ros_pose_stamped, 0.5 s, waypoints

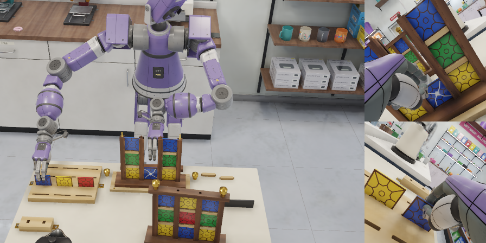R 589 -447 52, 44 0 -90, 90 0 44, 0, tips 20 65 112, 21 76 126, 4 76 126, -10 38 59. L 489 0 108, 45 1 -89, -89 -1 -45, 18, tips 21 -64 111, 21 -97 126, 4 -98 125, -10 -38 59. Base. Camera 2001 85 1367, -81 2 -58, -1 100 5
right_pose: {position: {x: 0.5893, y: -0.4469, z: 0.0522}, orientation: {x: 0.688, y: 0.689, z: 0.161, w: 0.161}}
right_gripper: {position: 0.0000}
right_thumb: {thumb_x: 0.0203, thumb_y: 0.0648, thumb_z: 0.1120}
right_index: {index_x: 0.0208, index_y: 0.0761, index_z: 0.1255}
right_middle: {middle_x: 0.0040, middle_y: 0.0762, middle_z: 0.1260}
right_ring: {ring_x: -0.0098, ring_y: 0.0376, ring_z: 0.0587}
left_pose: {position: {x: 0.4895, y: -0.0003, z: 0.1077}, orientation: {x: -0.691, y: 0.685, z: -0.161, w: 0.165}}
left_gripper: {position: 0.0180}
left_thumb: {thumb_x: 0.0205, thumb_y: -0.0644, thumb_z: 0.1114}
left_index: {index_x: 0.0214, index_y: -0.0972, index_z: 0.1257}
left_middle: {middle_x: 0.0040, middle_y: -0.0975, middle_z: 0.1251}
left_ring: {ring_x: -0.0097, ring_y: -0.0379, ring_z: 0.0587}
base: {forward: 0.0000, left: 0.0000, turn_left: 0.000}

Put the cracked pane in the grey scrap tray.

right_pose: {position: {x: 0.5903, y: -0.4409, z: 0.1467}, orientation: {x: 0.688, y: 0.689, z: 0.162, w: 0.160}}
right_thumb: {thumb_x: 0.0196, thumb_y: 0.0681, thumb_z: 0.1099}
right_index: {index_x: 0.0208, index_y: 0.0689, index_z: 0.1246}
right_middle: {middle_x: 0.0041, middle_y: 0.0725, middle_z: 0.1253}
right_ring: {ring_x: -0.0099, ring_y: 0.0374, ring_z: 0.0590}
left_pose: {position: {x: 0.5336, y: 0.0004, z: 0.0934}, orientation: {x: -0.691, y: 0.686, z: -0.162, w: 0.162}}
left_gripper: {position: 0.0179}
left_thumb: {thumb_x: 0.0204, thumb_y: -0.0642, thumb_z: 0.1113}
left_index: {index_x: 0.0215, index_y: -0.0972, index_z: 0.1257}
left_middle: {middle_x: 0.0040, middle_y: -0.0980, middle_z: 0.1251}
left_ring: {ring_x: -0.0097, ring_y: -0.0380, ring_z: 0.0586}
